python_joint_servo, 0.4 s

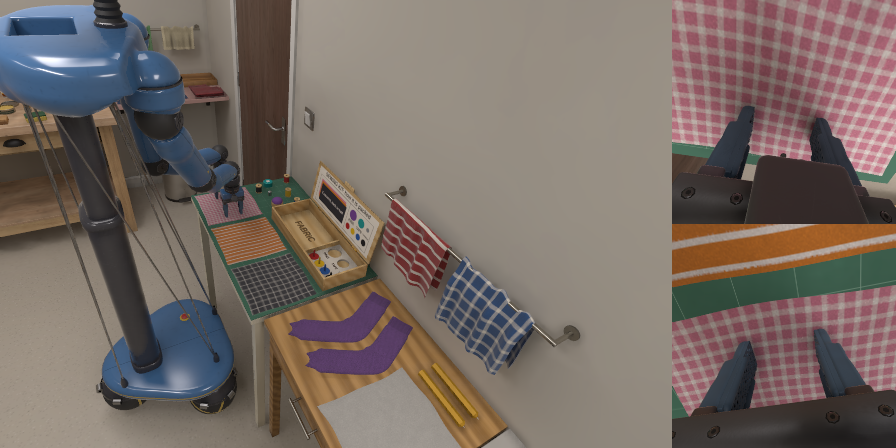R joints -54 28 45 0 -74 -36, 376 184 13, 0 0 -100, -100 2 0, 57. L joints 23 -4 89 0 -85 -114, 380 344 14, 1 0 -100, -100 1 -1, 57. Torso joints 800. Base. Camera -56 -1277 1108, 45 66 -60, 86 -50 10
right.servo_j([-0.934, 0.493, 0.789, -0.002, -1.284, -0.621])
right.gripper.move(0.057)
left.servo_j([0.408, -0.068, 1.556, 0.005, -1.483, -1.992])
left.gripper.move(0.057)
torso.move(0.800)
base.move(0.000, 0.000, 0.000)

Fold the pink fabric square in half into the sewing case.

right.servo_j([-0.934, 0.497, 0.775, -0.001, -1.274, -0.623])
right.gripper.move(0.056)
left.servo_j([0.409, -0.065, 1.545, 0.006, -1.475, -1.992])
